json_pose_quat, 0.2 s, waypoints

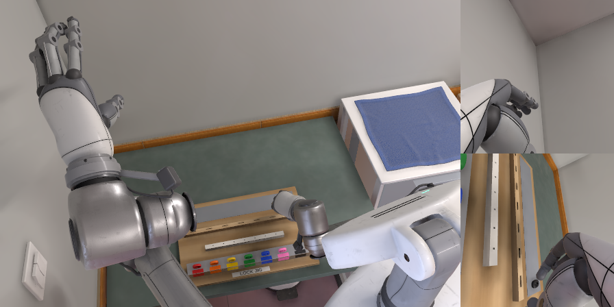R 492 -262 68, 8 -52 -85, 98 20 -2, 15, tips 16 28 122, 18 73 124, 7 47 80, -11 44 71. L 504 146 853, 77 -62 -17, -35 -19 -92, 104, tips 9 10 133, 25 -112 135, 6 -113 135, -11 -113 131. Base. Camera -7 313 1235, 52 -39 -76, -66 -75 -8
{"right": {"position": [0.492, -0.262, 0.068], "rotation": [0.203, 0.608, 0.746, -0.181], "gripper": 0.015, "thumb": [0.016, 0.028, 0.122], "index": [0.018, 0.073, 0.124], "middle": [0.007, 0.047, 0.080], "ring": [-0.011, 0.044, 0.071]}, "left": {"position": [0.504, 0.146, 0.853], "rotation": [0.164, -0.452, 0.617, -0.624], "gripper": 0.104, "thumb": [0.009, 0.010, 0.133], "index": [0.025, -0.112, 0.135], "middle": [0.006, -0.113, 0.135], "ring": [-0.011, -0.113, 0.131]}, "base": [0.000, 0.000, 0.000]}

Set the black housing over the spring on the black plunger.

{"right": {"position": [0.522, -0.286, 0.069], "rotation": [0.100, 0.729, 0.667, -0.114], "thumb": [0.017, 0.028, 0.122], "index": [0.018, 0.072, 0.124]}, "left": {"position": [0.504, 0.147, 0.852]}}
